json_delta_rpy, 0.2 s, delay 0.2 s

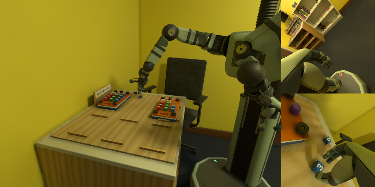R 418 -537 40, -1 0 -100, -36 -93 1, 32, tips 12 17 104, 20 62 105, 5 62 106, -9 34 55. L 358 238 151, 1 0 -100, 86 -51 1, 35, tips 12 -15 104, 20 -63 105, 6 -63 105, -9 -34 56. Base. Camera 948 436 433, -45 -83 -33, -88 48 0

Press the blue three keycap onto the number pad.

{"right": {"position": {"x": 0.4, "y": 0.0, "z": -4.0}}, "left": {"grip": 0.44}}
